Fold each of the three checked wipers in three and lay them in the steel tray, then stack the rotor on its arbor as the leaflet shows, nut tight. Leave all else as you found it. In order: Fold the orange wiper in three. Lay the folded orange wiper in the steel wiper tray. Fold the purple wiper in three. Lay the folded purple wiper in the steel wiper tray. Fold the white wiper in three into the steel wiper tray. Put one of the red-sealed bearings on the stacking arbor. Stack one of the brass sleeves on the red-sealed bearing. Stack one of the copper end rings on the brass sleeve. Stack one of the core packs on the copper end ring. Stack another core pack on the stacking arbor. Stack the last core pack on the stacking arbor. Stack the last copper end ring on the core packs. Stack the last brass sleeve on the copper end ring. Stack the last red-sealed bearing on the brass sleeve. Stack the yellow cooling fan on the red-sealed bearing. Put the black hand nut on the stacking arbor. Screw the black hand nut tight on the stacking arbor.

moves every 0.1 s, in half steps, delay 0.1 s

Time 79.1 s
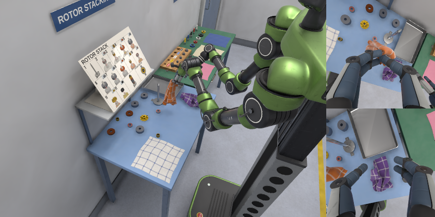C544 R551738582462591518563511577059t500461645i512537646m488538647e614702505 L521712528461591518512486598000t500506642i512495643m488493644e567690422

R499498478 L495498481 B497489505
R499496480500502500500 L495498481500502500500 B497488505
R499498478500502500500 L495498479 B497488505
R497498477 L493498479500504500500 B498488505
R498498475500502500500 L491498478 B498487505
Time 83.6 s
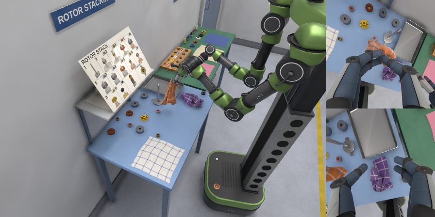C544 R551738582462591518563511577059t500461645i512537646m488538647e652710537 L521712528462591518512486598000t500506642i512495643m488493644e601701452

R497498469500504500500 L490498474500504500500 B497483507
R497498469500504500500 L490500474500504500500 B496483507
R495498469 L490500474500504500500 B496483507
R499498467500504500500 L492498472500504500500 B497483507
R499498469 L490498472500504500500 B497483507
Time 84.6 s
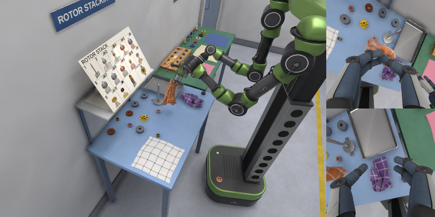C544 R551738582462591518563511577059t500461645i512537646m488538647e660710552 L522711529462591518512486598000t500506642i512495643m488493644e608702463

R496500471500504500500 L490498472 B496484507
R496498471500504500500 L490498474500504500500 B496484507
R498498471 L492498474 B497484507
R498498471500504500500 L492498474500504502500 B497484506
R496498471 L492500476 B497484506
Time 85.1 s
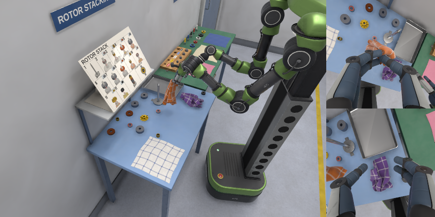C544 R551738582462591518563511577059t500461645i512537646m488538647e663710560 L522711528462591518512486598000t500506642i512495643m488493644e611702469

R498498471500504500500 L492500476500504500500 B497484507
R498498471 L492498476500504500500 B497485507
R498498471500504502500 L492498476500504500500 B497485506
R498498473 L492498474 B497485506
R498500473500504500500 L492498476500504500500 B496485506
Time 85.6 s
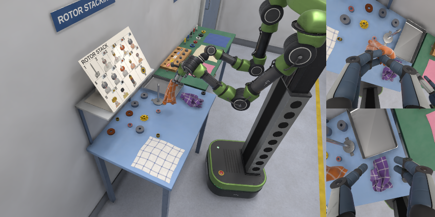C544 R551738582462591518563511577059t500461645i512537646m488538647e666710569 L522712529462591518512486598000t500506642i512495643m488493644e613702474

R498500475 L491498478 B496485506
R500498474500504500500 L493498479500504500500 B497485506
R500498474 L492498476 B498486506
R498498475 L491498478500504500500 B497486506
R498500475500502500500 L491498478 B497486506
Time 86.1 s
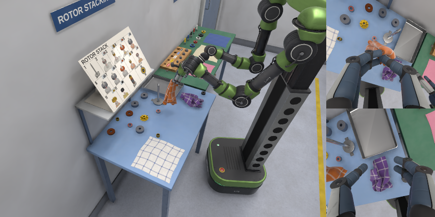C544 R551738582462591518563511577059t500461645i512537646m488538647e667710577 L522712529462591518512486598000t500506642i512495643m488493644e615701479

R498498475500504500500 L493498479 B497486506
R500498476 L493498479500502500500 B497487506
R498498475 L493498479500504500500 B497487505
R499498478500502502500 L493498479 B498487505
R497500477500504500500 L493500481 B498487505
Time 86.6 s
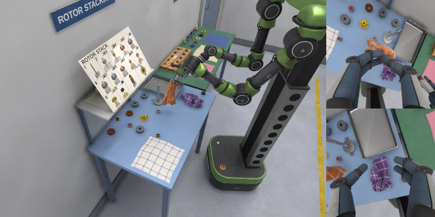C544 R551738582462591518563511577059t500461645i512537646m488538647e668710585 L522711528462591518513486598000t500506642i512495643m488493644e617701484

R497500477 L493500483500502500500 B497487505
R497498477 L495500483500504500500 B497488505
R501496478500502502500 L497498481 B498488505
R501498480 L495498481 B498488505
R499498480500502500500 L493498481500502500500 B497489505
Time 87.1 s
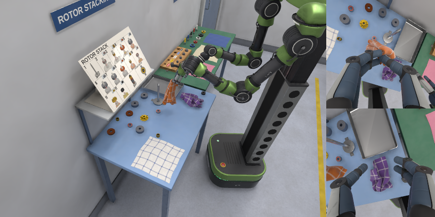C544 R551738582462591518563511577059t500461645i512537646m488538647e667710592 L522712529462591518512486598000t500506642i512495643m488493644e618700488

R499500482500504500500 L495498483 B497489505
R499498480 L495498483500504500500 B498489505
R499498480 L495498483 B498489504
R499498484500502500500 L494498485 B498490504
R499500484 L496498485 B498490504
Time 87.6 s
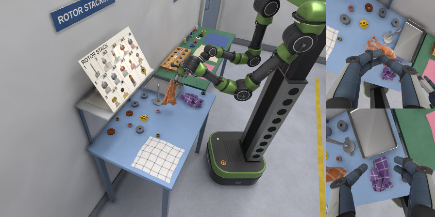C544 R551738582462591518563511577059t500461645i512537646m488538647e667710598 L521712528462591518513485598000t500506642i512495643m488493644e619700492

R499498484500502500500 L496498485500502502500 B498490504
R501498482 L496498485 B498491504
R501498484500502500500 L496498487500502500500 B498491504
R501500484500502500500 L496498487500502500500 B498491504
R500500486 L496498487500502500500 B498492504
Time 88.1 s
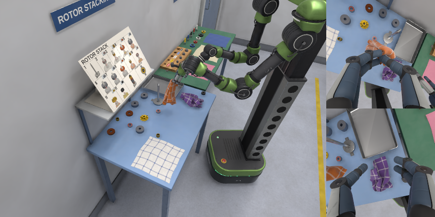C544 R551738582462591518563511577059t500461645i512537646m488538647e666710604 L521712528462591518512486598000t500506642i512495643m488493644e619699495

R500500488500502500500 L498498488500502500500 B499492503
R500498486 L498498488500502500500 B499492503
R500498486500502500500 L496500489500502500500 B498493503
R500498488 L498498490 B498493503
R502498488500502502500 L500498490 B499493503
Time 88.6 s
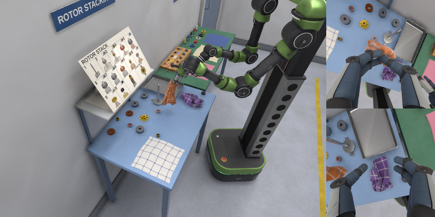C544 R551738582462591518563510577059t500461645i512537646m488538647e664710608 L521712528462591518512486598000t500506642i512495643m488493644e620699498

R500498490 L500498490500502500500 B499494503
R500498490500502500500 L497498491 B499494502
R500498488 L498498490 B499494502
R500498490500502500500 L497498491 B499495502
R501500492 L499500494 B499496502
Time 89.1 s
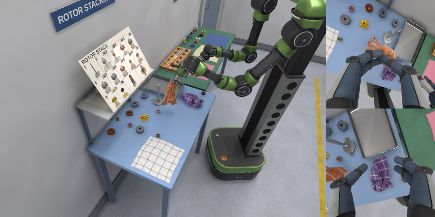C544 R551738582462591518563511577059t500461645i512537646m488538647e663710611 L521711528462591518512486598000t500506642i512495643m488493644e620698500

R501500492 L501500494500502500500 B499496502
R501500492 L501498494 B499496502
R501498492 L499498494 B499496502
R501498494 B499496501
R501498494 L499498496 B499497501
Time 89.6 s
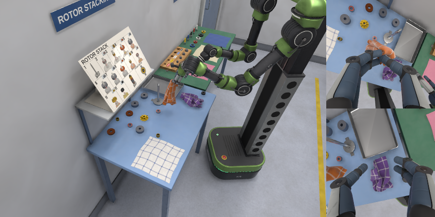C544 R551738581462591518563511577059t500461645i512537646m488538647e663710613 L521712528462591518513486598000t500506642i512495643m488493644e620698501

R503500496500502500500 L501498496 B499497501
R503498496 L501498494
R503498496 B500498501
hold
L500498498 B500498501
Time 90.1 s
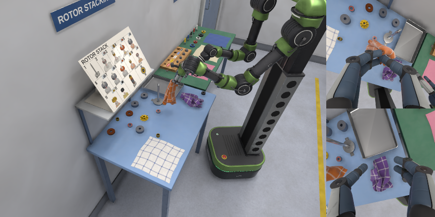C544 R551738582462591519563511577059t500461645i512537646m488538647e662710614 L521712528462591518512486598000t500506642i512495643m488493644e620697502

R500500498
hold
hold
R502498498 L502498498
hold
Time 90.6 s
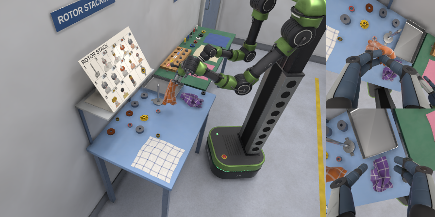C544 R551738582462591519563511577059t500461645i512537646m488538647e662710614 L521712528462591518512486598000t500506642i512495643m488493644e620697502

hold
hold
hold
hold
hold
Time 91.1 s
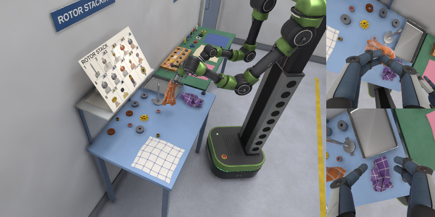C544 R551738581462591519563511577059t500461645i512537646m488538647e662710614 L521712528462591518512486598000t500506642i512495643m488493644e620697502

hold
hold
hold
hold
hold
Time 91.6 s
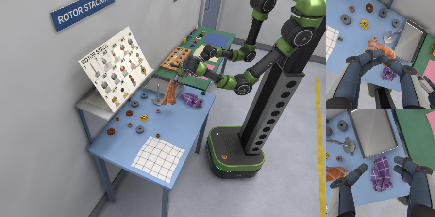C544 R551738581462591519563511577059t500461645i512537646m488538647e662710614 L521712528462591518512486598000t500506642i512495643m488493644e620697502

hold
hold
hold
hold
hold
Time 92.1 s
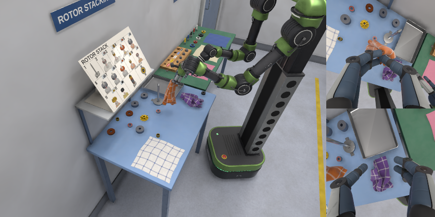C544 R551738581462591519563511577059t500461645i512537646m488538647e662710614 L521712528462591518512486598000t500506642i512495643m488493644e620697502

hold
hold
hold
hold
hold
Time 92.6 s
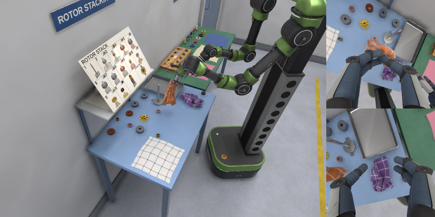C544 R551738581462591519563511577059t500461645i512537646m488538647e662710614 L521712528462591518512486598000t500506642i512495643m488493644e620697502

hold
hold
hold
hold
hold
L500500500500502500500
